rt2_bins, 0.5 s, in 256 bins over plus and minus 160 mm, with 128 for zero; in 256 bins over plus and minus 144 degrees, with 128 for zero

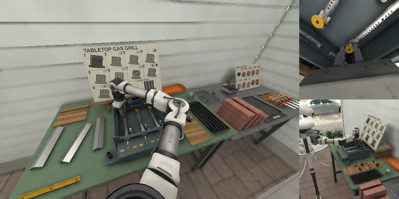R 787 -9 934, 0 0 -100, -84 54 0, 26. Base. Head -19 38. Camera 252 -28 1441, 75 -25 -62, -32 -95 0

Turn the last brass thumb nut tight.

0 128 128 128 128 128 128 172 128 128 128 128 128
